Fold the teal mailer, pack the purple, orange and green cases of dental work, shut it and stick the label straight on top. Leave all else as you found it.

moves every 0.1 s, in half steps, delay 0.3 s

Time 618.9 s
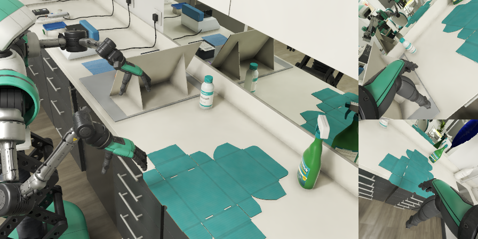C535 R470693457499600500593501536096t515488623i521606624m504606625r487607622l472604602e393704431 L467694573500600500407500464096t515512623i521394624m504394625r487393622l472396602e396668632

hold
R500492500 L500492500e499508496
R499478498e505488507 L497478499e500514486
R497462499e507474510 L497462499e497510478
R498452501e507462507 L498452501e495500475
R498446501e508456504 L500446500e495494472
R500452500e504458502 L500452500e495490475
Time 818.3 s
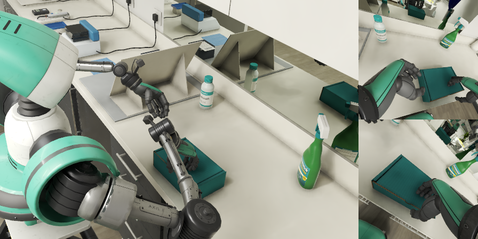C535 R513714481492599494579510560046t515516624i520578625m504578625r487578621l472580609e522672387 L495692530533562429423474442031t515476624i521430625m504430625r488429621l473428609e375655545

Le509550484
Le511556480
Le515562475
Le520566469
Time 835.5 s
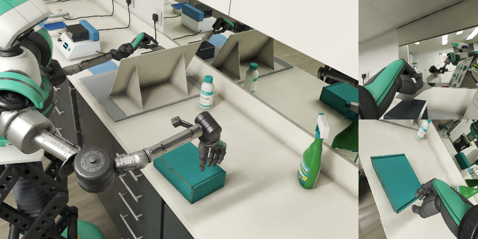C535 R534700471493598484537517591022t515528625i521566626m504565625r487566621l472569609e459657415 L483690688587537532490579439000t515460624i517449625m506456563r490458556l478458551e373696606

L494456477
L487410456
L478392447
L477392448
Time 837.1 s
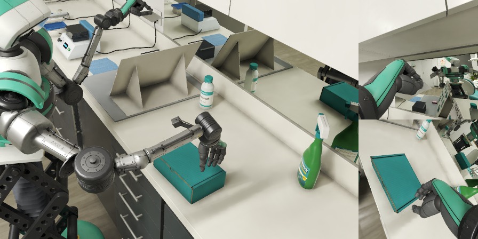C535 R534701470493598484537517591022t515528625i521566626m504565625r487566621l472569609e459657415 L479633642588536530488579439000t515460624i517450625m506455563r490457556l478458551e395705583

L535490391500534500500
L535492391500534500500
L533498393500534500500
L531506394500532500500
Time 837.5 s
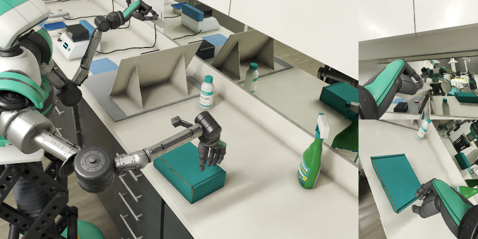C535 R534700471493598484537517591022t515528625i521566626m504565625r487566621l472569609e459657415 L486630618593536509474579444000t515460624i517450625m506455563r490457556l478458551e395705582

L530514395500532500500e485500513
L527524394500534500500e476502519
L525532395498534501500e482506502
R504500502 L525536395498534501500
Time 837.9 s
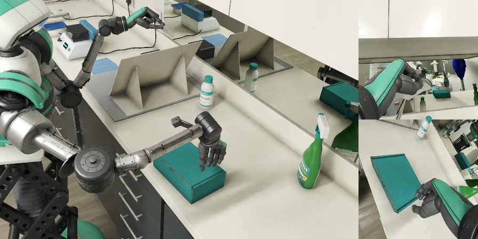C535 R534700471493598484537517591022t515528625i521566626m504565625r487566621l472569609e459657415 L493631593592536486462579452000t515460624i517450625m506455563r490457556l478458551e397706580

R522500514 L526538397500534500500
R541500528 L526540397500532500500
R549498537500498500500 L528542399500532500500
R550498538 L529544400500534500500
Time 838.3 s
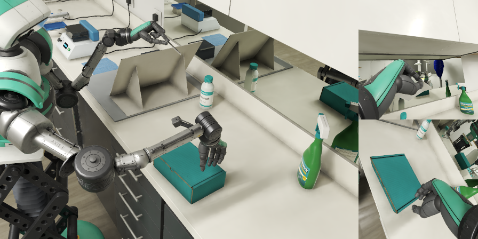C535 R535700471493598484537517591022t515528625i521566626m504565625r487566621l472569609e459657416 L498637569586537464451578463000t515460624i517450625m506455563r490457556l478458551e393706581

R551498535 L528550403500534500500
R546500532 L528554406497532499500
R526500521 L529558408497532499500
L529562408500532500500
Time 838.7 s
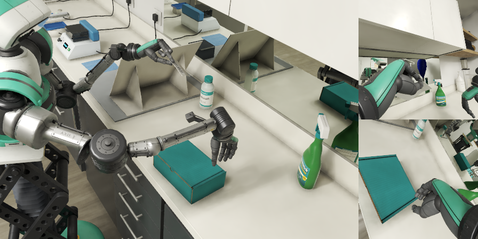C535 R545700478492598484536517591022t515528625i521566626m504565625r487566621l472569609e465655430 L504647546575537445443579476000t515460624i517450625m506455563r490457556l478458551e393707580

R502498499 L530564406500532500500
L530564406500532500500t503492497i501508497e550454541
L531566414500526500500e554458519
L532570420500516500500e543488471
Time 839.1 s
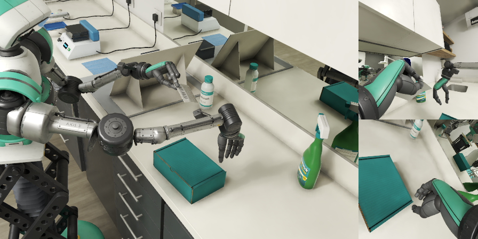C535 R550700482493598484537517591022t515528625i521566626m504565625r487566621l472569609e468651443 L509660524559537428439578490000t515460624i517450625m506455563r490457556l478458551e397703585

L535574427500508500500e524522425
L534576436e510534401
L530568452e502528407
L523554467e501516427
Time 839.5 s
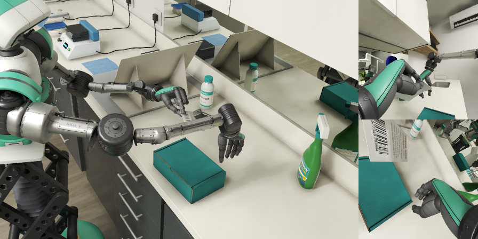C535 R550700482493598484537517591022t515528625i521566626m504565625r487566621l472569609e468651443 L516675505546537419438578500000t515461624i517450625m506455563r490457556l478458551e407697586

L511532485e500508461
L503510498e499502488
hold
hold
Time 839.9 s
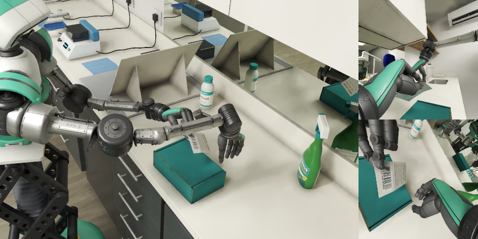C535 R550700482493598484537517591022t515528625i521566626m504565625r487566621l472569609e468651442 L522688495545537419438578501000t515461624i517450625m506455563r490457556l478458551e409703567

hold
hold
L489510495500504500500
L480520492500506500500
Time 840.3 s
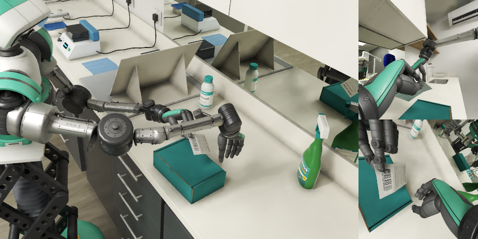C535 R550700482493598484537517591022t515528625i521566626m504565625r487566621l472569609e468651443 L522688495546537419438578500000t515461624i517450625m506455563r490457556l478458551e409703565

L484520494
L493516497
L492524498
L487532499
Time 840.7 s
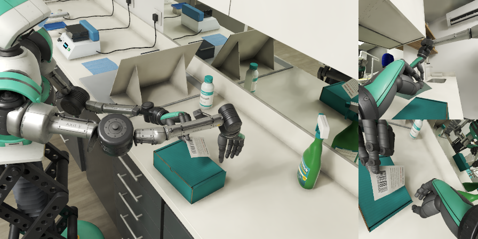C535 R550700482493598484537517591022t515528625i521566626m504565625r487566621l472569609e468651443 L519691494544537418438578502000t515461624i517450625m506455563r490457556l478458551e407704565

L486536497
L487536495
L490534492e489508483
L493532493e494504492
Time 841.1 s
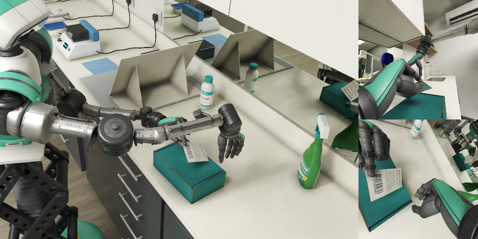C535 R550700482493598484537517591022t515528625i521566626m504565625r487566621l472569609e468651443 L517697494544537418438578502000t515461624i517450625m506455563r490457556l478458551e404706562

L497518495e498502497
hold
hold
hold
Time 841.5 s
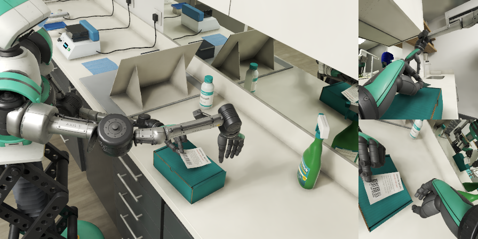C535 R550700482493598484537517591022t515528625i521566626m504565625r487566621l472569609e468651442 L515704492544537418438578502000t515461624i517450625m506455563r490457556l478458551e401708558

hold
hold
R477506513 L494500502
R452514526499500498500 L489500505
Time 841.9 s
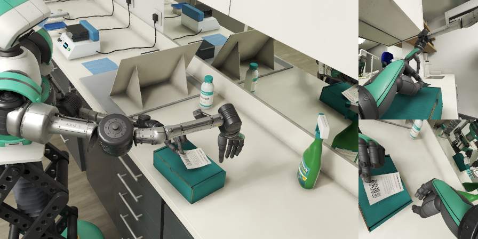C535 R550700482493598484537517591022t515528625i521566626m504565625r487566621l472569609e468651442 L515705492544537418438578502000t515461624i517450625m506455563r490457556l478458551e401708558

R440518529 L486500505499498498500
R439518532 L486498505
R444524536e486520466 L492498503500498500500
R453532537e488516479
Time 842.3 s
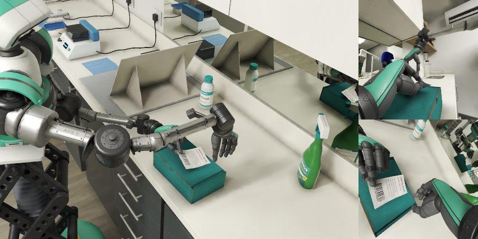C535 R544703485494598483537518591022t515528625i521566626m504565625r487566621l472569609e466655436 L514705493544537418438578502000t515461624i517450625m506455563r490457556l478458551e400708559

R469538529
R482538517
R491534508
R497522502
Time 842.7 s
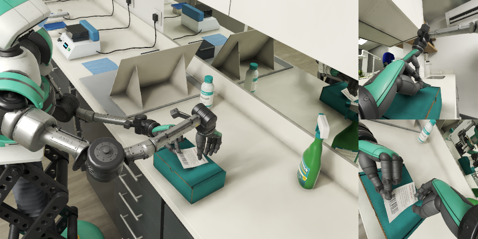C535 R533708493494598483537518591022t515528625i521566626m504565625r487566621l472569609e463660428 L513704494545537419438579501000t515461624i517450625m506455563r490457556l478458551e397709559

R499512498
hold
hold
Ri500502500 Lt502493498i501505498
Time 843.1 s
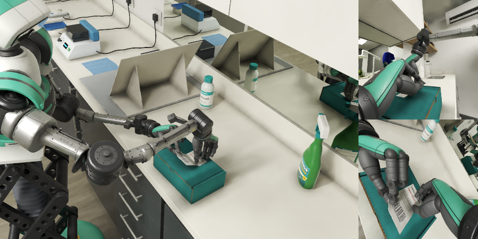C535 R531714495494598484537517591022t515528625i521565625m504565625r487566621l472569609e462663428 L513705493545537419438578501000t515461624i517450625m506455563r490457556l478458551e397709559

Rt501499500 Lt500498499i500502499
Lt500501500i500499500
Ri500502501 Lt500502500i500499500
Lt501502500i500498500
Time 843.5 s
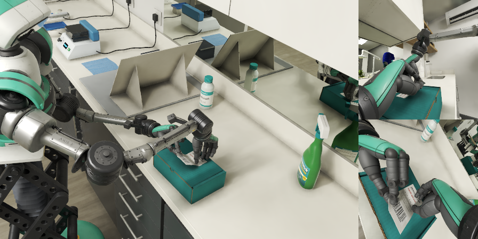C535 R531714495494598484537517591021t515528624i521564625m504565625r487566621l472569609e462663428 L513705494545537419438578501000t515461624i517450625m506455563r490457556l478458551e398709559

Rt501499500i500503501 Lt501502500i500497500
Lt501506500i499492500m500500502r500501501l500501501
Rt501499500 Lt500511500i498488500m500499504r500501502l500500503
Lt500512500m500501505r500502506l501502505
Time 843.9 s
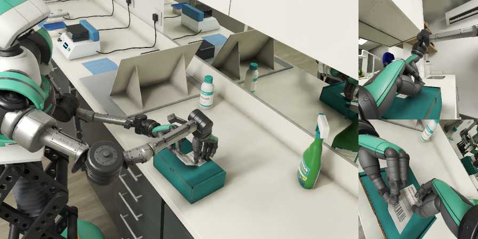C535 R531714495494599484537517591022t515528624i521565625m504565625r487566621l472569609e462664428 L513704493545537419438579501000t515463624i517448625m506455563r490457556l478458551e398709559

Rt499500500i500504501 Lt500510500m500502507r500501504l500501503
Rt499500500 Lt501507500r500503504l501502505
L496502501m500501504r500502503
L490504500t501501500r500501503l501501503
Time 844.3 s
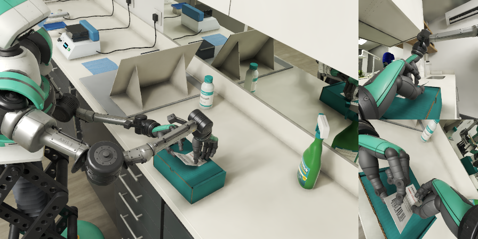C535 R531714495494599484537517591023t516527624i521565625m504565625r487566621l472569609e462664428 L513704493545537419438579501013t515474624i515437625m507455568r490459560l478460555e398709559

Ri501504501 L479502497t501499500m500500502r500500502l500500502
L467500494t502498500r500500502
L453496491t503497501r500499502e463512520
L444492492t504504501i500493500e459512528
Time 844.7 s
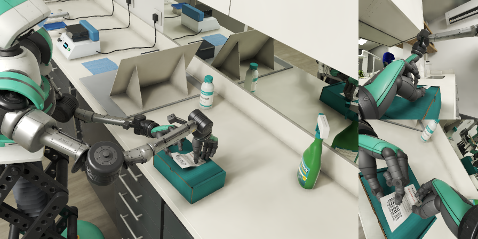C535 R531714495494599484537517591023t515527624i521565625m504565625r487566621l472569609e462664428 L511705493545537419438579501018t514479624i515436625m507457572r490461564l479461559e397709559

R494502495i499504501 L434480496t505512500i500487500
R485502489 L432468503t503514500
R471502483 L438458519t502512499
R461504478 L447452536t500507499
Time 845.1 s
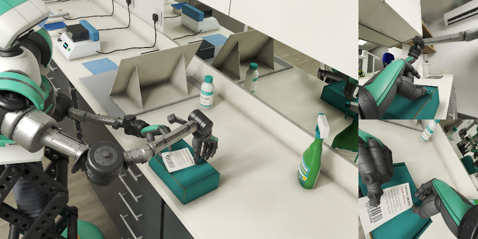C535 R531714494494599484537517591023t515527624i522566625m504565625r487566621l472569609e462664428 L501704492545537419438578501019t516479625i515432625m507457574r490460566l478461560e389712563

R453504474i500500499 L453450544e490466606
R450504473i500499499 L456452542t498501500
R450502473i501498499 L463458538t498499500
R453502474 L472466529t498497501
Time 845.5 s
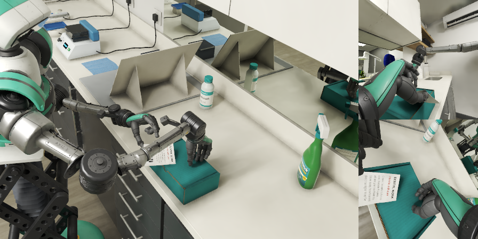C535 R524714491494599484537517591025t515527624i521569626m504565625r487566621l472569609e459664421 L487695498546537419438578501038t518492624i515423625m507457574r490460566l478461560e381710579

R459500475i500498500 L486480515t499496501
R466498479 L495492503t499496501
R480486485 Lt499496500
R492472488t500497500i500503500m500504500r500503500l500503500e495482486 Lt499497500
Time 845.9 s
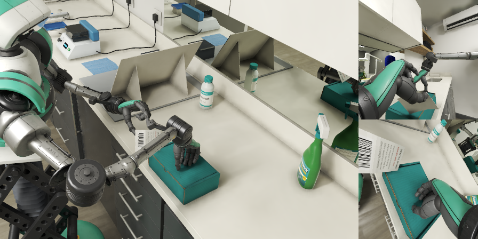C535 R514715485494599484537517591024t515527624i521567625m504565625r487566621l472569609e453665411 L480687505545537419438578501037t515491624i515423625m507457574r490460566l478461560e381700599

R511448480500500500500t500492500i500509500m500510500r500509500l500509500 Lt500497500
R528430466502496499500t500486500i500514500m500514500r500514500l501511500
R547434451509488499500t500484500i500516500m500516500r500516500l501514500
R563448443515480497500t500488500r500512500
